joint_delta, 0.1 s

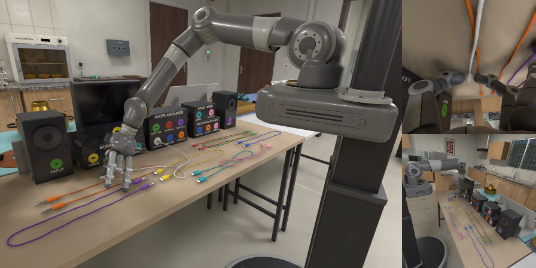R joints 14 75 35 89 -22 15 -145, 656 252 7, 15 48 -86, -90 43 8, 18, tips 0 -21 157, 30 125 157, 0 20 160, -30 125 157. Torso joints 867. Base. Camera -7 718 437, 47 -82 -32, -86 -51 4

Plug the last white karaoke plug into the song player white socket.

R501505501497500502498493t500502501i500501500m500495500r500500500
